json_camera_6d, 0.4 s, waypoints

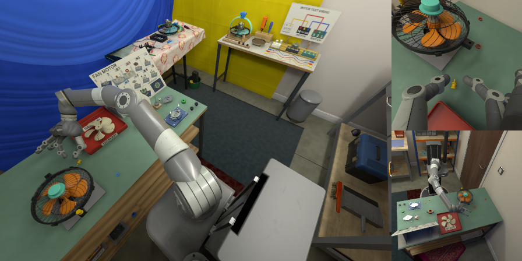R -637 121 763, -12 98 17, -99 -12 -4, 28, tips 0 -27 176, 30 125 157, 0 24 178, -30 122 159. Base. Camera 778, 0 -59 -81
{"arm": {"position": [-0.637, 0.121, 0.763], "rotation": [0.019, 0.173, -0.985, -0.993, -0.115, -0.039], "gripper": 0.028, "thumb": [0.000, -0.027, 0.176], "index": [0.030, 0.125, 0.157], "middle": [0.000, 0.024, 0.178], "ring": [-0.030, 0.122, 0.159]}, "base": [0.000, 0.000, 0.000]}

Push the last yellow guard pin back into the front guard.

{"arm": {"position": [-0.639, 0.141, 0.795], "rotation": [-0.044, 0.075, -0.996, -0.982, -0.188, 0.029], "gripper": 0.028, "thumb": [0.000, -0.027, 0.176], "index": [0.030, 0.125, 0.157], "middle": [0.000, 0.023, 0.178], "ring": [-0.030, 0.125, 0.156]}, "base": [0.000, 0.000, 0.000]}
